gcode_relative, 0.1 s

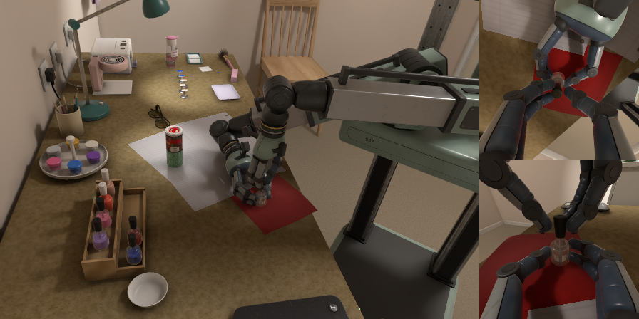R 441 -378 22, 46 86 -23, 89 -46 3, 23, tips 0 -19 145, 12 22 147, -12 21 146. L 442 -374 75, 0 0 -100, -99 17 0, 14, tips 0 16 146, 12 -14 147, -12 -15 147. Camera 1099 -67 656, -70 -41 -58, -55 83 8

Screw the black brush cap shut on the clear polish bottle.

T1 G91 G1 X0.0 Y0.0 Z0.0 A0.0 B0.0 C0.0 S8.5
T2 G91 G1 X0.0 Y0.0 Z0.0 A0.0 B0.0 C0.0 S4.4
T2 M100 (thumb) 0.0 -1.9 0.0
T2 M100 (index) 0.0 2.0 0.1
T2 M100 (middle) 0.0 2.2 0.0
